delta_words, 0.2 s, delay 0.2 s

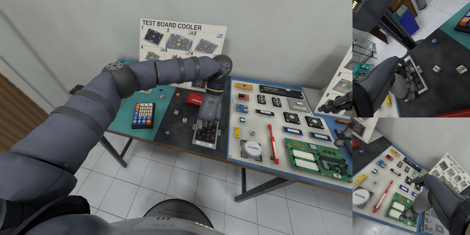R 420 297 212, 0 100 1, 32 -1 95, 96, tips 15 -12 123, 21 106 124, 4 106 125, -13 107 122, -28 104 102. L 108 449 334, 5 99 15, 29 -16 95, 23, tips 16 -20 107, 17 -74 108, 6 -43 74, -10 -40 66, -21 -39 59. Base. Camera 1335, 0 78 62, 100 0 0

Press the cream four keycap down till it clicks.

L right 1 down 22 away 2 open 1t500501501i500501500m500500500r500500500l501500499
